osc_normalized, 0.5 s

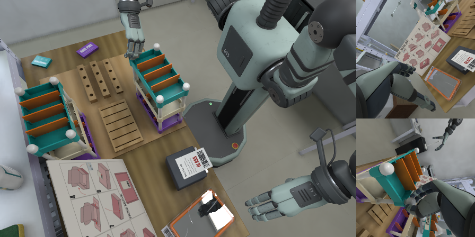R 483 -91 1078, 36 7 -93, -6 100 5, 16, tips 13 24 104, 18 53 106, 3 53 105, -10 47 103. L 341 447 1118, 0 0 -100, -100 0 0, 81, tips 13 10 103, 18 -89 104, 3 -89 105, -11 -90 102. Base. Camera 575 385 1576, -24 -37 -90, -91 41 8

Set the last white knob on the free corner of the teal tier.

[-0.001, 0.001, -0.067, 0.000, 0.000, 0.000, 0.97, 0.000, 0.000, 0.000, 0.000, 0.000, 0.000, 0.000, 0.000, 0.000, 0.000, 0.000, 0.000, 0.000, 0.000, 0.000, 0.000, 0.000, 0.000, -1.00, 0.000, 0.000, 0.000, 0.000, 0.000, 0.000, 0.000, 0.000, 0.000, 0.000, 0.000, 0.000, 0.000, 0.000, 0.000]
